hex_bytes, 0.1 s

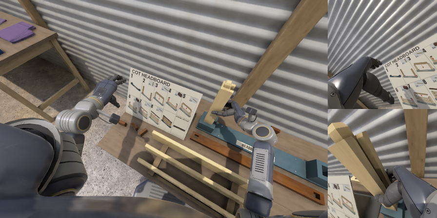R 265 552 373, -74 53 41, 48 -1 88, 43, tips 15 16 124, 22 74 125, 5 74 125, -12 75 122, -27 68 109. L -193 446 380, 14 83 55, -21 56 -80, 96, tips 15 12 123, 21 -106 124, 4 -106 125, -13 -107 122, -28 -104 102. Base. Camera 1449, 0 83 55, 100 0 0

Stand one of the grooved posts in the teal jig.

7FC7FD807800800800B477D76CC8DB7FF8B384E7FE88083380182E807800800800800800800800800800000800800800800800800800800800800800800800800800800800800
